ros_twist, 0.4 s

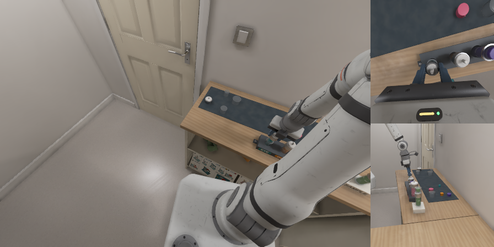R 418 -167 964, 18 -8 -98, -43 -90 0, 33. Base. Camera -8 166 1568, 55 12 -83, 22 -98 0

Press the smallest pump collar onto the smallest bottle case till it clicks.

twist: {linear: {x: 0.007, y: -0.001, z: -0.039}, angular: {x: 0.10, y: 0.22, z: 0.00}}
gripper: {position: 0.022}
cmd_vel: {linear: {x: 0.000, y: 0.000}, angular: {z: 0.000}}
